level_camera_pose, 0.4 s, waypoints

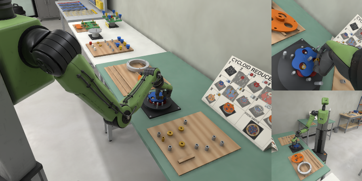R 164 677 916, 0 100 0, 83 0 56, 2, tips 18 34 106, 19 58 108, 7 45 64, -10 42 57. Base. Camera 1570, 1 56 83, 100 -2 0
R541669479500600500583500556002t500500500i500500500m500500500r500500500 B500500500

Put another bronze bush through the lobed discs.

R541670479500600500582500557004t500498500i500501500r500499501
